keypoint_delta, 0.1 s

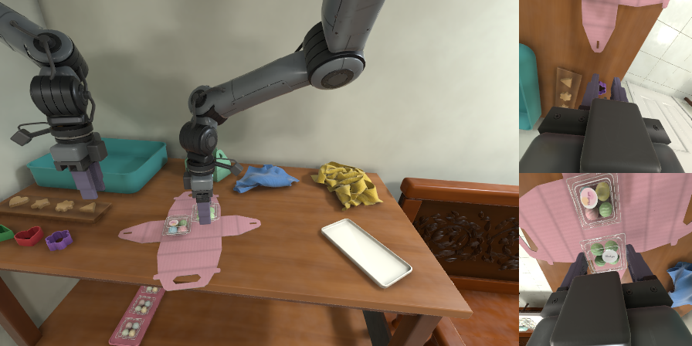R -132 413 529, 0 100 0, -16 0 99, 71. L -368 313 464, 0 100 0, 8 0 -100, 25. Base. Camera 474, 2 48 88, 100 -4 0

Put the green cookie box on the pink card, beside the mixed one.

R501504499499500505500500497 L500500500 B500500500
